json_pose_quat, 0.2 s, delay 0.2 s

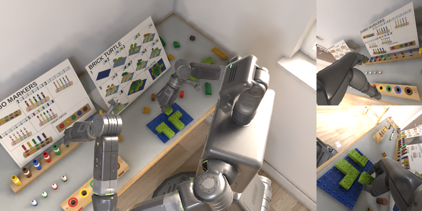R 278 -252 57, 3 -2 -100, 36 93 -1, 14, tips 15 27 124, 15 67 125, 7 45 63, -10 43 56, -22 42 51. L 470 136 335, 0 0 -100, -100 0 0, 96, tips 15 12 123, 21 -106 124, 4 -106 125, -13 -107 122, -28 -104 102. Base. Camera 92 596 1455, 14 -51 -85, -95 -32 4
{"right": {"position": [0.278, -0.252, 0.057], "rotation": [0.014, 0.185, 0.983, -0.008], "gripper": 0.014, "thumb": [0.015, 0.027, 0.124], "index": [0.015, 0.067, 0.125], "middle": [0.007, 0.045, 0.063], "ring": [-0.010, 0.043, 0.056], "little": [-0.022, 0.042, 0.051]}, "left": {"position": [0.470, 0.136, 0.335], "rotation": [0.000, 0.707, -0.707, -0.001], "gripper": 0.096, "thumb": [0.015, 0.012, 0.123], "index": [0.021, -0.106, 0.124], "middle": [0.004, -0.106, 0.125], "ring": [-0.013, -0.107, 0.122], "little": [-0.028, -0.104, 0.102]}, "base": [0.000, 0.000, 0.000]}

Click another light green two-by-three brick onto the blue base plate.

{"right": {"position": [0.274, -0.250, 0.032], "rotation": [0.003, 0.247, 0.969, -0.004], "gripper": 0.000, "thumb": [0.017, 0.056, 0.113], "index": [0.020, 0.038, 0.114], "middle": [0.007, 0.045, 0.062], "little": [-0.021, 0.042, 0.051]}, "left": {"position": [0.469, 0.136, 0.335], "rotation": [0.001, 0.707, -0.707, 0.000]}}
